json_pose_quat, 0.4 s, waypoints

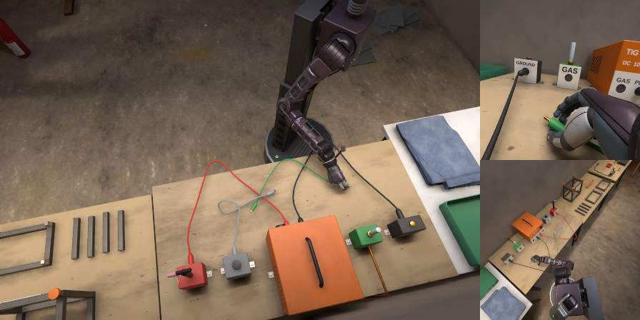R 390 -400 866, 61 18 -77, 57 -78 26, 23, tips 13 22 104, 20 57 105, 5 58 105, -9 34 56, -18 32 50. Base. Camera 334 -1055 2123, -29 33 -90, 79 61 -3
{"arm": {"position": [0.390, -0.400, 0.866], "rotation": [0.022, 0.881, 0.330, 0.337], "gripper": 0.023, "thumb": [0.013, 0.022, 0.104], "index": [0.020, 0.057, 0.105], "middle": [0.005, 0.058, 0.105], "ring": [-0.009, 0.034, 0.056], "little": [-0.018, 0.032, 0.050]}, "base": [0.000, 0.000, 0.000]}

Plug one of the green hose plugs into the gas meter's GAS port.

{"arm": {"position": [0.389, -0.401, 0.864], "rotation": [0.022, 0.876, 0.293, 0.382], "gripper": 0.025, "thumb": [0.012, 0.020, 0.104], "index": [0.020, 0.058, 0.106], "middle": [0.004, 0.057, 0.105], "ring": [-0.009, 0.034, 0.055], "little": [-0.018, 0.033, 0.050]}}
